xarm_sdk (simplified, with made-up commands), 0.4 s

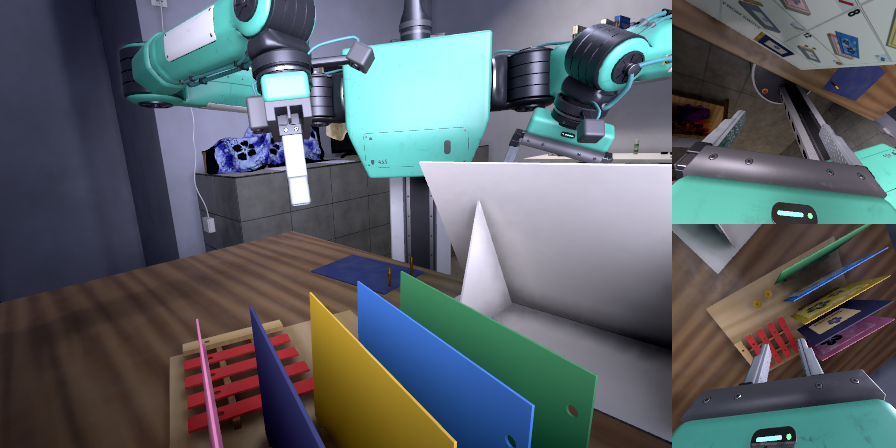R 634 -102 249, 17 11 -98, 91 36 20, 40. L 344 218 205, -40 -23 -89, -20 -92 33, 110. Base. Camera 1034 52 312, -94 -27 -23, -26 96 -7
right.set_servo_cartesian([633.9, -102.0, 249.3, 168.6, -2.6, 111.8])
right.set_gripper_position(309)
left.set_servo_cartesian([344.1, 218.3, 205.2, 159.8, 19.1, -18.8])
left.set_gripper_position(850)
base.move(0.0, 0.0, 0.0)

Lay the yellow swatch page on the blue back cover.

right.set_servo_cartesian([651.2, -95.0, 235.7, 167.7, -6.9, 94.6])
left.set_servo_cartesian([344.2, 218.3, 205.5, 159.8, 19.1, -18.8])
